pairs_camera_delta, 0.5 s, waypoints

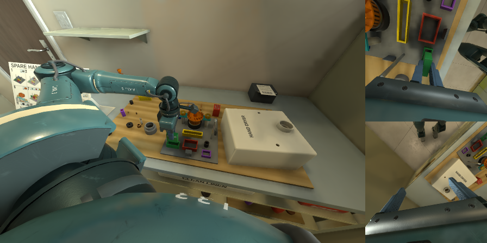R 347 -26 101, 0 73 68, -74 -46 49, 110. L -44 55 507, 0 73 68, -20 67 -71, 16. Base. Head 42 43. Camera 484, 0 -73 -68

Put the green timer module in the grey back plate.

R: position x=+0 y=+0 z=+0 | L: position x=+1 y=+6 z=+5 rotation rx=+0.0 ry=+0.0 rz=-0.1 grip=-8 | base forward=+0 left=+0 turn_left=+0.0 | head pan=-0.1 tilt=+0.0
